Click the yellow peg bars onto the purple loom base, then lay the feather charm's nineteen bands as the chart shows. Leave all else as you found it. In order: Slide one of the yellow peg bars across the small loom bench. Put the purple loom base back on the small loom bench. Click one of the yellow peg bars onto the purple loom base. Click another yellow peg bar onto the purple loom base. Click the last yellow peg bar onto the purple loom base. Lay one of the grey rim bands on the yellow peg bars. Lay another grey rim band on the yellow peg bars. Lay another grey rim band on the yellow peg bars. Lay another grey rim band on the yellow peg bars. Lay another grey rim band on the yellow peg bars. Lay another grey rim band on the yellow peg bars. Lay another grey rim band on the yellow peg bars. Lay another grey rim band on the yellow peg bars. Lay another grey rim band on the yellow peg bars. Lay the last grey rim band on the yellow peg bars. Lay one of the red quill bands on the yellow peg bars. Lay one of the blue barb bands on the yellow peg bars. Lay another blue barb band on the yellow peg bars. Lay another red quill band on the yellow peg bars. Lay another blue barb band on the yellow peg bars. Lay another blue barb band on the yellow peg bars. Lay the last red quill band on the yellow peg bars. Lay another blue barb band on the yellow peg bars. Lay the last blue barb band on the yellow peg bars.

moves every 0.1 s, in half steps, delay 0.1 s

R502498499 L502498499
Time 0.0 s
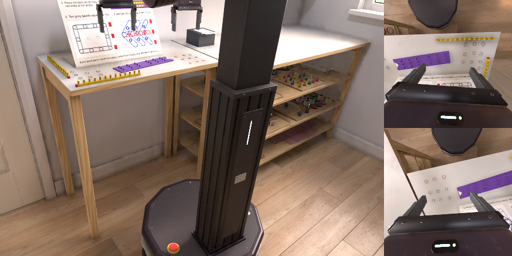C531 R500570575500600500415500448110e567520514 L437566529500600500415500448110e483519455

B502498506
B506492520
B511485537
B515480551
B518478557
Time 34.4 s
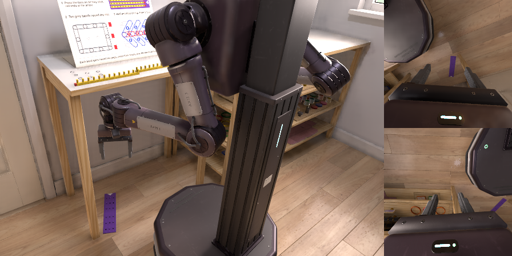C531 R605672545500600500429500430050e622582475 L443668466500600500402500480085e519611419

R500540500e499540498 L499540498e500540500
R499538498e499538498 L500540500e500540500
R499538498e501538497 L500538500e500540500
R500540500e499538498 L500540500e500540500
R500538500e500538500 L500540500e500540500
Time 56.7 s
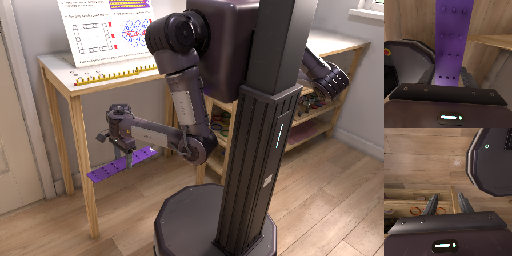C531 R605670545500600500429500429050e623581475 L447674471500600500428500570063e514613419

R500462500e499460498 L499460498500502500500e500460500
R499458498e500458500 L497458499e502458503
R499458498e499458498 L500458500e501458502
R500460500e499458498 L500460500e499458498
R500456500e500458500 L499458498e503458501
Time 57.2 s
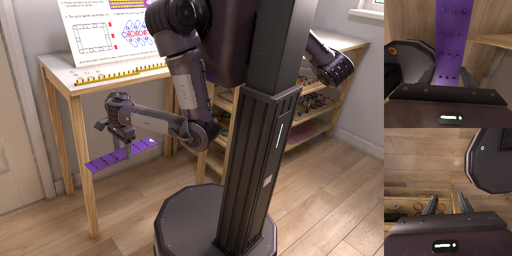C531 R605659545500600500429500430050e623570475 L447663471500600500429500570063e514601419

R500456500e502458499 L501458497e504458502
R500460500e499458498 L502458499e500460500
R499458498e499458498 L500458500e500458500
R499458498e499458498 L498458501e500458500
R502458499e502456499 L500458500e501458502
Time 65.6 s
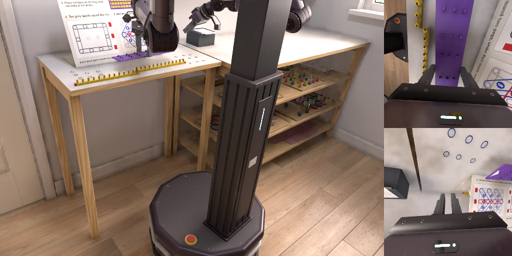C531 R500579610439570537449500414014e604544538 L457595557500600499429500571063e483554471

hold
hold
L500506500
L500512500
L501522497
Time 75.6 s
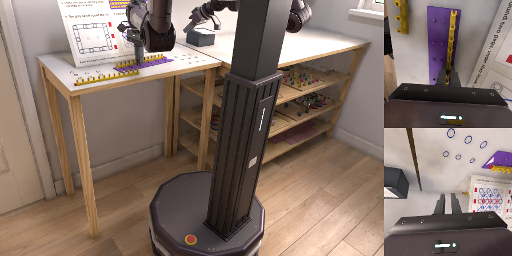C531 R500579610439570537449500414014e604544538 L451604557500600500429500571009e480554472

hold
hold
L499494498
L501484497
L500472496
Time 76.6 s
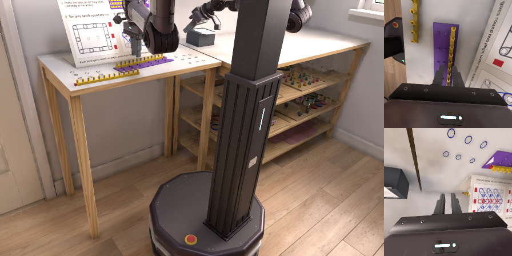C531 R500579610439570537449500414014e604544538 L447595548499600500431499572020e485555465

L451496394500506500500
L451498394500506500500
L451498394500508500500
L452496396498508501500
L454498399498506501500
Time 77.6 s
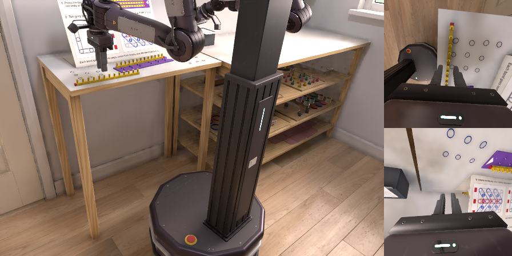C531 R500579610439570537449500414014e604544538 L426596504500600501438499579026e501554456

hold
hold
hold
hold
L508504505
L516510511
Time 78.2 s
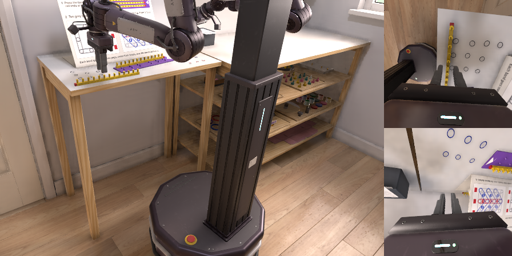C531 R500579610439570537449500414014e604544538 L427597504500600501438499579026e500554456

L527516516499500498500
L533520522
L527524521
L517526513
L509522506
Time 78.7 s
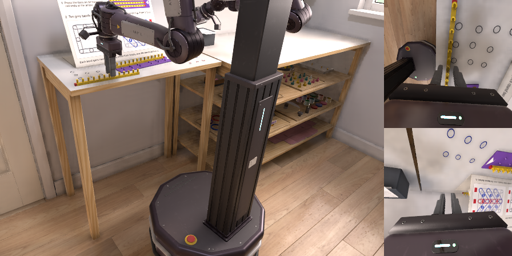C531 R500579610439570537449500414014e604544538 L433603510500600500438500579026e499554451

L503516501
L502510499
hold
hold
L501498497500502500474
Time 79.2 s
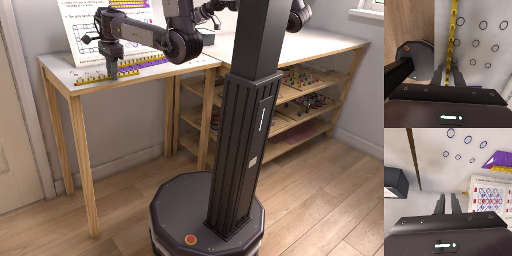C531 R500579610439570537449500414014e604544538 L434605510500600500438500579026e499554450

hold
hold
hold
hold
hold
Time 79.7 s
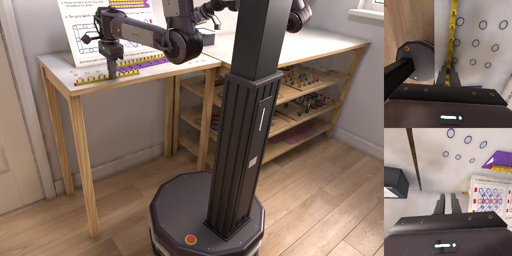C531 R500579610439570537449500414014e604544538 L434605510500600500439500579009e499554450

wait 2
Le494500490
hold
Le487500480
hold
Le483500480
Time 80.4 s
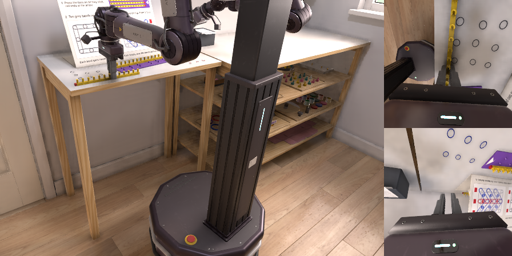C531 R500579610439570537449500414014e604544538 L434605510500600500439500579009e497554446

hold
Le481500484
hold
Le477500489
hold
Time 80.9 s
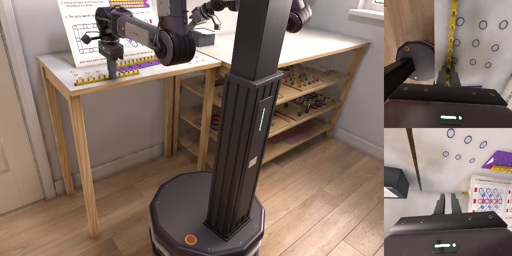C531 R500579610439570537449500414014e604544538 L434605510500600500439500579009e492554442

R487502506501496502500 L499488498e479502492
R472508515501490502500 L502474499500498500500
R452514529502484503500 L503462501500492500500
R436518542501480506500 L504458507500482500500
R429522544501478506500 L508468514500464500500
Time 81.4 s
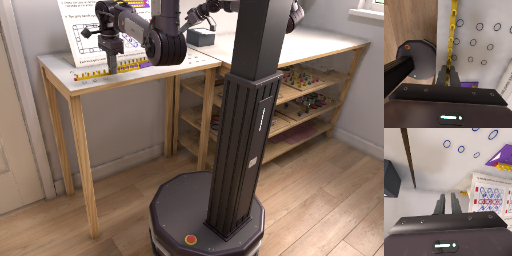C531 R490582616433568530459500409014e596547548 L434598510500600500434500575009e487554440

R429522544501476506500 L514484522500448500500
R429520541501476506500 L517494524500438500500
R432518538501478506500 L517498527500434500500
R435518531501478506500 L519498526500434500500
R436516526501480506500 L519496526500434500500
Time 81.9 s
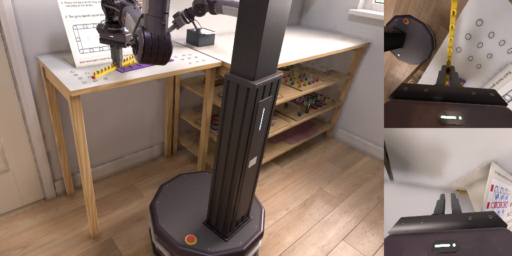C531 R470588628424563515480499402014e579548567 L438596518499600500404500526009e478554441

R441512515503484505500 L517498527502434499500
R445510506502486503500 L516498526502436499500
R445508499500486504500 L512498516500456500500e474498516
R447506495500486504500 L505498504e485498509
R466504495 L502498499502498499500e497500507
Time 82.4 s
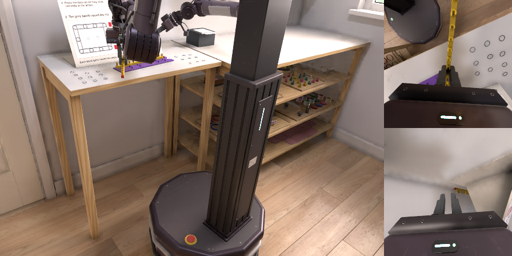C531 R454592630420560504494500400014e564545576 L441596523500600499402499482009e471553444

R490500495 L502498499502500499500e500502504
Le500502504
hold
hold
hold
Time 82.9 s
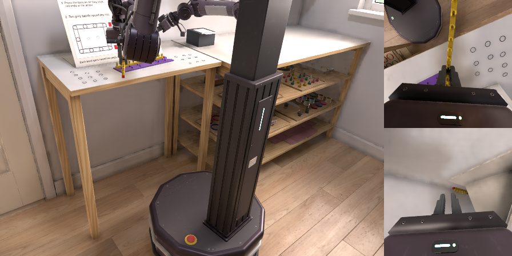C531 R453592630420559504495500400014e563545576 L442595523500600500402500482009e472554444

R500498500
R500498500
hold
hold
R493500497500498500500 L497498502509494506500
R483502496501494502500 L493498507518486515500
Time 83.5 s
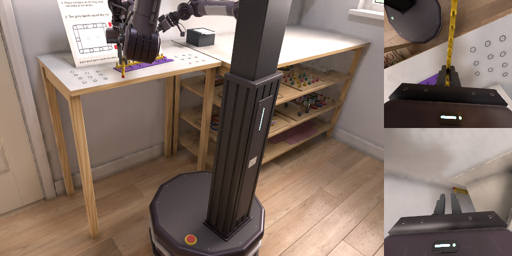C531 R452592630420560504495500400014e562544576 L441595524499600501402500481009e473554443

R474502495501492502500 L492496510525476522500
R466502495499492503500 L492494514529466524500
R461504494499492503500 L499496517526454515500
R460506496501490502500 L507496519517446501500
R463506497501490502500 L513496520512444493500
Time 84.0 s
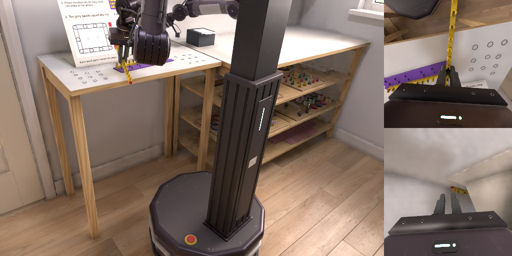C531 R444594630418558497503500400014e552540581 L440595528480596519414493449009e477553439

R466504495499492503500 L514498519510442486500
R478502495501494502500 L516498518510442486500
R488500496 L519496519510442486500e469498526
R496498498500498500500 L517496520510440486500e479500523
L517496520509440485500e486500523
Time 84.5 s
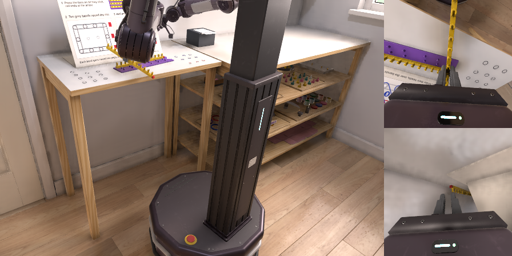C531 R437595629418557493509500400014e545536583 L444594534481597518454507411009e467553445

L517496520508440486500e486500527
L519496523508442486500e483498534
L520498525505442485500e478498540
L523498526499440484500e476496545
L524498527495440484500e477494554
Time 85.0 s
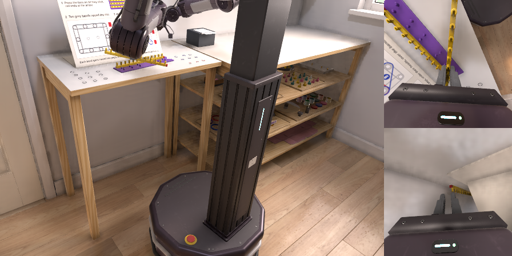C531 R437595629418557492509500400014e545536584 L449594540485598513511515402009e460552454

L527498528494442483500e492496556
L528498530494442483500e506498555
L528498530494442483500e517500551
L524502523496454486500e522502540
L516508514496468490500
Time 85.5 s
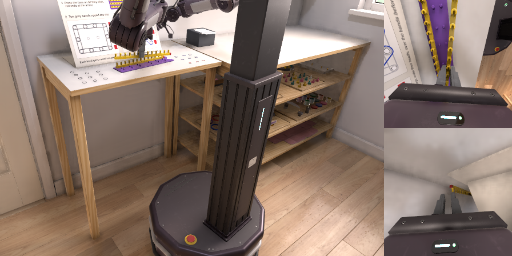C531 R437595630418557492509500400014e545536583 L456594549497600501562503422009e461551468

L508512505497482495500
L503512501
L501506497
hold
L498498497503500501500
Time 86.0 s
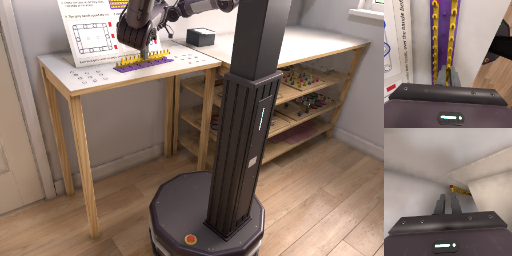C531 R437595630418557492509500400014e545536583 L458597551500600499571499429009e464552470

hold
hold
hold
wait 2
R500496493 L501496497
hold
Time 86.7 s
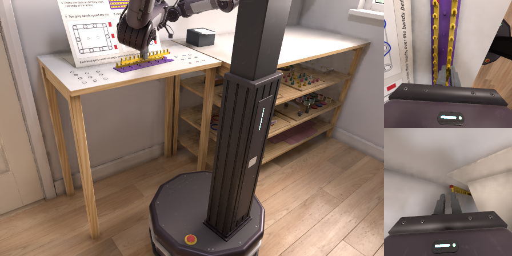C531 R437595629418557492509500400014e545536583 L458597550500600500571500429009e464552469

hold
hold
L501502497
L501508497
L501514497
L500516496
